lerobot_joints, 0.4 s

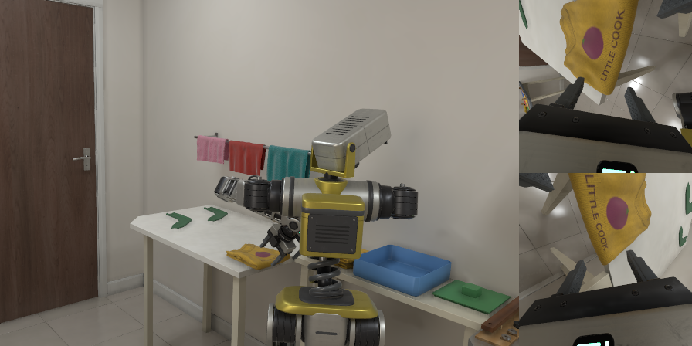R joints 77 12 -102 106 39 -56 -28, 415 116 64, 43 48 -76, 51 57 64, 74. L joints 83 31 -116 135 49 -112 67, 326 195 64, 43 49 -76, -51 -57 -65, 74. Torso joints 396. Base. Camera -1374 110 649, 98 8 -16, 8 -100 4
{"right_j1.pos": 77.0, "right_j2.pos": 12.5, "right_j3.pos": -101.6, "right_j4.pos": 105.6, "right_j5.pos": 38.5, "right_j6.pos": -55.8, "right_j7.pos": -28.5, "right_grip.pos": 67, "left_j1.pos": 83.3, "left_j2.pos": 30.6, "left_j3.pos": -116.3, "left_j4.pos": 135.4, "left_j5.pos": 49.0, "left_j6.pos": -111.9, "left_j7.pos": 67.4, "left_grip.pos": 68, "t1.pos": 396.3, "forward.pos": 0.0, "left.pos": 0.0, "turn_left.pos": 0.0}

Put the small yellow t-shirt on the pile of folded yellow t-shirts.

{"right_j1.pos": 63.7, "right_j2.pos": 15.8, "right_j3.pos": -102.4, "right_j4.pos": 103.4, "right_j5.pos": 8.6, "right_j6.pos": -47.3, "right_j7.pos": -18.9, "right_grip.pos": 67, "left_j1.pos": 82.5, "left_j2.pos": 16.7, "left_j3.pos": -132.2, "left_j4.pos": 126.0, "left_j5.pos": 45.4, "left_j6.pos": -114.4, "left_j7.pos": 80.6, "left_grip.pos": 68, "t1.pos": 394.5, "forward.pos": 0.0, "left.pos": 0.0, "turn_left.pos": 0.0}
